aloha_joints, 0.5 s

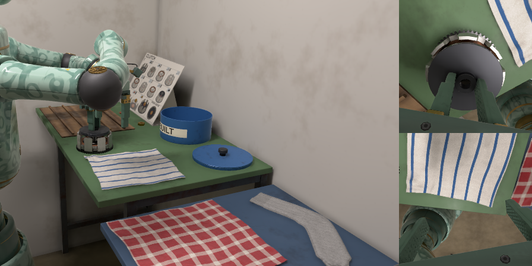R joints 100 46 -78 124 141 -125 96, 407 -176 187, 0 0 -100, 43 -90 0, 110. L joints 83 27 -79 117 120 -123 87, 405 75 84, 0 0 -100, -68 -73 0, 29. Torso joints 276. Base. Camera 146 -1289 537, 42 85 -32, 90 -42 7
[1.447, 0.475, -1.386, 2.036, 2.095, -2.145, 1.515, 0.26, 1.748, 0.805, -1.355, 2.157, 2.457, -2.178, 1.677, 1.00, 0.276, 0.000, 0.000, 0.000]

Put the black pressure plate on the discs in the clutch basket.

[1.368, 0.478, -1.393, 2.025, 1.988, -2.114, 1.471, 0.00, 1.748, 0.805, -1.355, 2.157, 2.457, -2.178, 1.678, 1.00, 0.276, 0.000, 0.000, 0.000]
